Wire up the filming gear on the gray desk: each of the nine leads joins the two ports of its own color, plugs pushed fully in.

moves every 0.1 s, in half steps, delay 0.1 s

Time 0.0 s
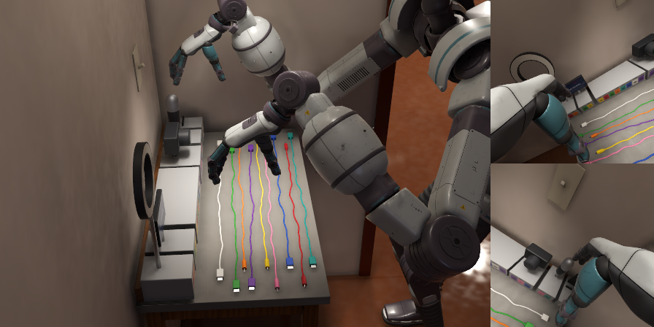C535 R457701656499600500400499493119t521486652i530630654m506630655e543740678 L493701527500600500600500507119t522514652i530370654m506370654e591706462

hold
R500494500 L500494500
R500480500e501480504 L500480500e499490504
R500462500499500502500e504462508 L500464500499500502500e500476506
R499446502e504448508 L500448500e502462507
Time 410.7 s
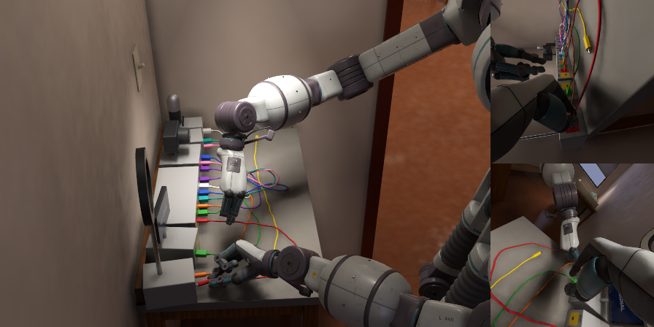C535 R481741537479598499500499400008t522538653i524578655m509554593e571697639 L471761500416552486522510403000t522452653i525433655m509444579e606708410

L494502492500510500500t503473489i505526488
L495502488500512500500
L494500486500512500500
L492500487500508500500
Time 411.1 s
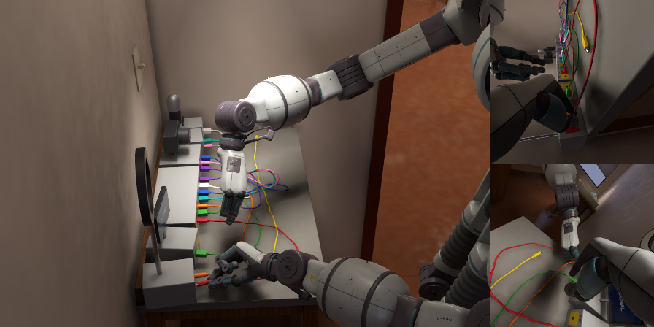C535 R481741537479598499500499400008t522538653i524578655m509554593e571697639 L471762499415552491517510402000t522452653i525434655m509444578e603703407

L490500491500504500500
hold
hold
hold
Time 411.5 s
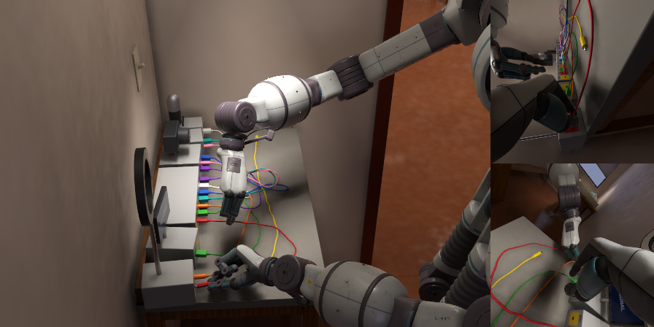C535 R481741537480598499500499400008t522538653i524578655m509554593e571697639 L471762497415553494514510401000t522452653i525434655m509444578e601700404

hold
L494498494500504500500t503471488i505527487
L493498487500506500500i505528487
L493500483500506500500
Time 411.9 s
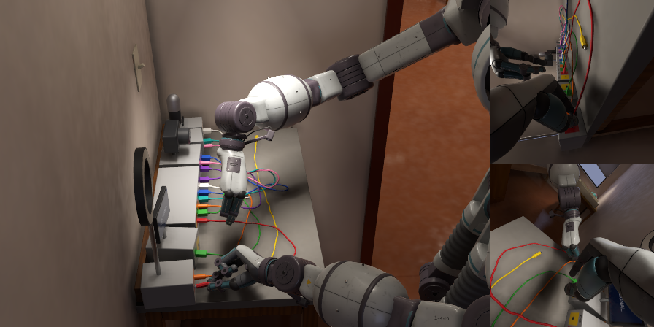C535 R481741537480598499500499400008t522538653i524578655m509554593e571697639 L471762497415553495513510401000t522452653i525434655m509444578e600699403

L493500483500506500500
L492500485
L492498487499504502500
L490498493
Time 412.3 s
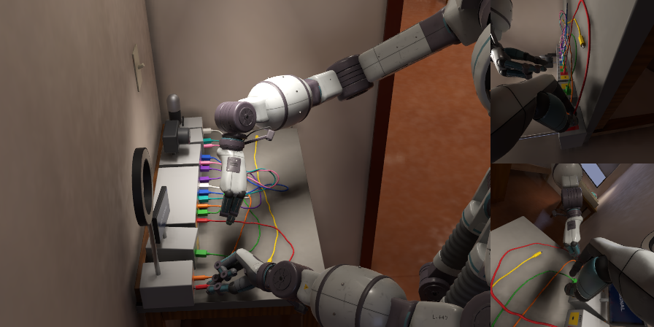C535 R481741537480598499500499400008t522538653i524578655m509554593e571697639 L470762494415553498509510401000t521452653i525434655m509444578e598694400

L487498496
L489500496500500500500
L489500496
hold
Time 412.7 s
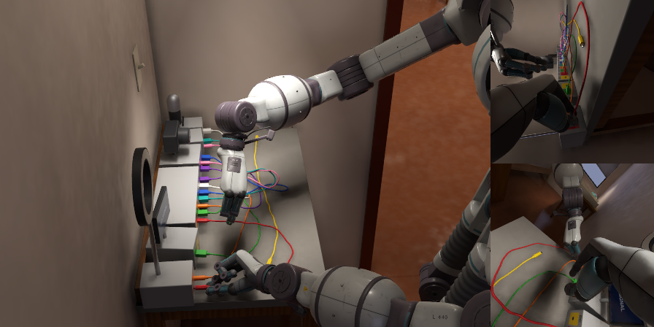C535 R481741537479598499500499400008t522538653i524578655m509554593e571697639 L470761493415552499507511401000t521452653i525434655m509444578e597692400

hold
L487500500t504469487i506530486
L485500502t504467486i506531485
L481500500t504467485i506532484
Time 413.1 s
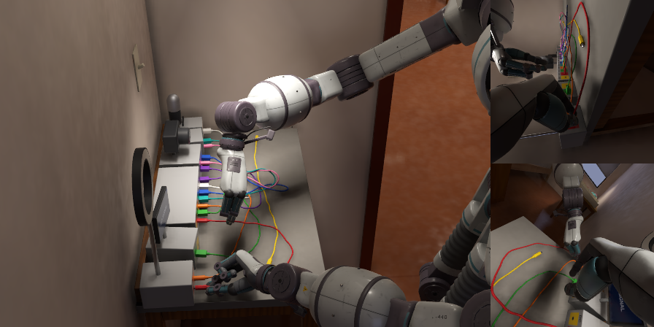C535 R481741537479598499500499400008t522538653i524578655m509554593e571697639 L470761493415553499507511401000t521452653i525434655m509444578e597692400

L477498499
hold
hold
hold
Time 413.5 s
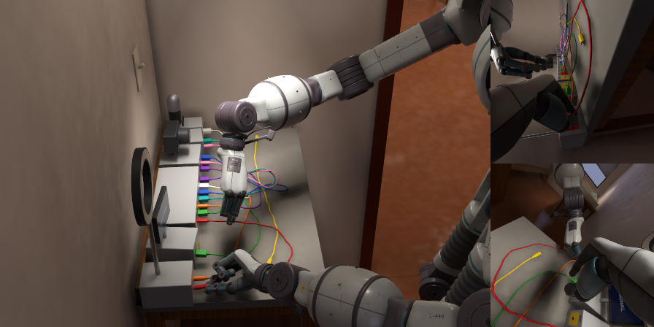C535 R481741537479598499500499400008t522538653i524578655m509554593e571698639 L469761494415553499507510401000t521450653i526435655m509444578e596692400

hold
L488500498t504471488i505528487m500500501
L492500500t502483494i502516493m500501506
L496500499t500500499i499499499m500501507
L500500500t501502500i500497500m500502510
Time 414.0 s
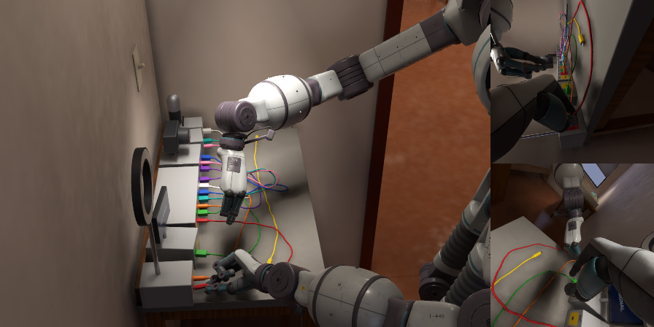C535 R481741537479598499500499400008t522538653i524578655m509554593e571697639 L469762494415553499507510401000t521450653i525435655m509445580e597693400

L502500501t501506500i499493500m500501509
L506500500t501509501i499490501m500500507
Lt500509500i499491500
Lt500503500i500497500
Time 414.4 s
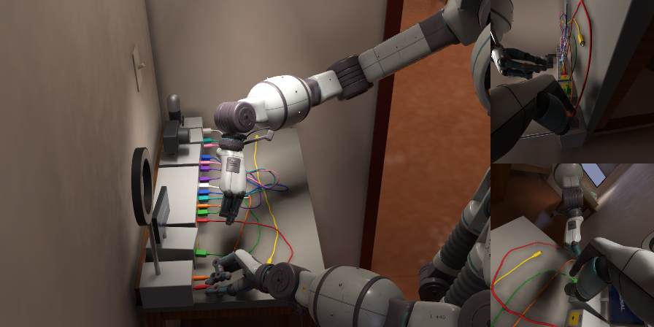C535 R481741537480598499500499400008t522538653i524578655m509554593e571697639 L470762494415552499507510401000t522457653i524427655m509447592e597693400

hold
Lt500498500
hold
L498496499i499500500
L496494499t500499500
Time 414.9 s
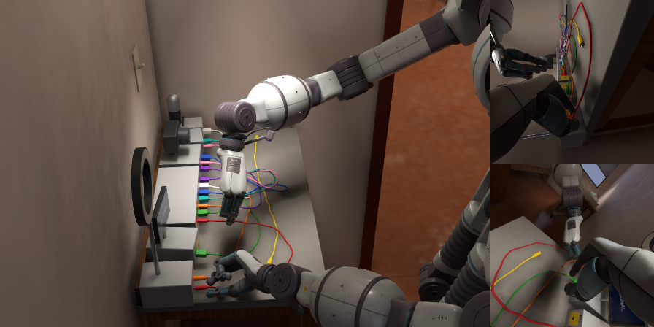C535 R481741537480598499500499400008t522538653i524578655m509554593e571698639 L470762494415552499507510401003t522459653i524425655m509446593e598693400

Lt500496500i500503500
Lt500496500
Lt500496500i501504500
Lt500496500i501504500
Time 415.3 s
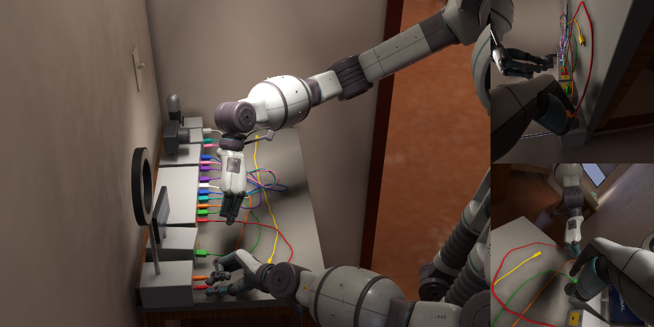C535 R481741537480598499500499400008t522538653i524578655m509554593e571698639 L470761494415552499507510401000t522456653i524427655m509446593e597693400

Lt499496500i500504500
Lt499496500i500504500
Lt500498499i500503499
Lt501491497i502509497m500500497
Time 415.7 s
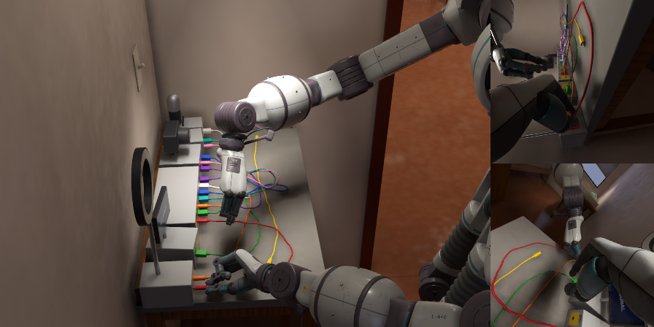C535 R481741537480598499500499400008t522538653i524578655m509554593e571698639 L470761494415552499507510401000t521453654i524430655m509446593e597693400

L497500501t501486495i502514495m500501496
Lt501485495i502515495m500501496
Lm500500496
Lm500500496
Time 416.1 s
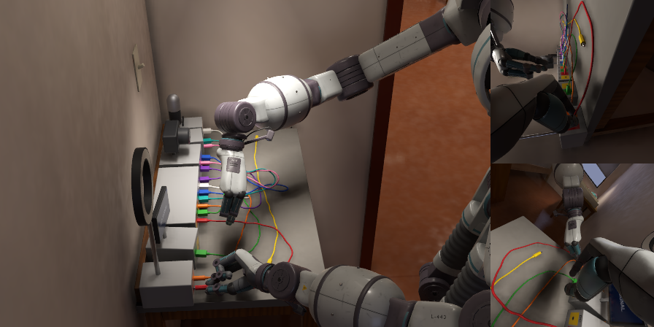C535 R481741537480598499500499400008t522538653i524578655m509554593e571697639 L470761494415552499507510401000t522452653i525431655m509447589e597693400

Lm500500496
Lm500500496
hold
Lt501490497i502509497m500500501
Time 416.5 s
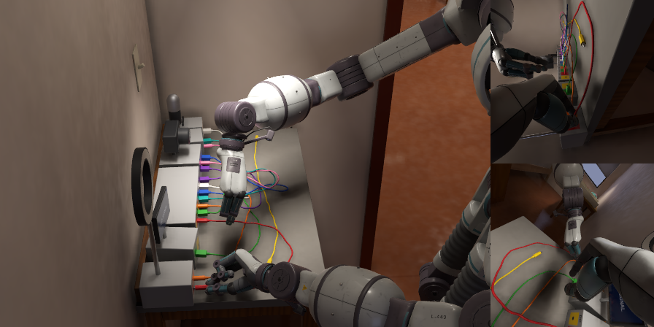C535 R481741537480598499500499400008t522538653i524578655m509554593e571697639 L470761494415552499507510401000t522452653i525432655m509446583e597693400

Lt500498499i500502499m500500506
Lt500503500i500496500m500500508
Lt499504500i499496500m500499507
Li499496500
